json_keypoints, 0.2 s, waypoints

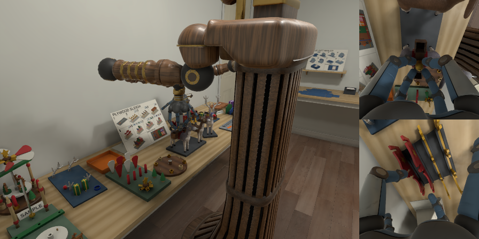R 693 -415 116, 13 1 -99, -43 90 -5, 86, tips 0 -53 179, 146 0 157, 0 52 179, -146 0 157. L 419 -66 179, 0 0 -100, -65 -76 0, 29, tips 0 24 179, 24 0 179, 0 -24 179, -24 0 179. Base. Camera -368 931 711, 58 -74 -35, -79 -61 -2
{"right": {"points": [677.3, -415.6, 234.6, 716.1, -462.3, 118.4, 670.6, -366.8, 113.0], "thumb": [0.0, -53.1, 178.8], "index": [146.2, 0.0, 157.1], "middle": [0.0, 52.4, 178.8], "ring": [-146.1, 0.0, 157.2]}, "left": {"points": [419.3, -66.8, 298.9, 403.2, -84.9, 178.9, 434.7, -47.9, 178.9], "thumb": [0.0, 24.3, 178.9], "index": [23.8, 0.4, 179.0], "middle": [-0.2, -23.8, 178.9], "ring": [-23.9, 0.4, 179.3]}, "base": [0.0, 0.0, 0.000]}

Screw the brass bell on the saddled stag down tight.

{"right": {"points": [677.3, -415.5, 233.8, 716.2, -462.7, 117.6, 670.4, -366.6, 112.2], "index": [146.2, 0.0, 157.0], "middle": [0.0, 52.7, 178.1], "ring": [-146.2, 0.0, 157.0]}, "left": {"points": [418.9, -67.4, 298.4, 403.5, -86.0, 178.3, 434.7, -47.6, 178.5], "thumb": [0.0, 25.1, 178.5], "index": [23.6, 0.3, 179.2], "middle": [-0.2, -23.9, 178.8], "ring": [-24.1, 0.4, 179.4]}, "base": [-0.2, -0.1, 0.000]}
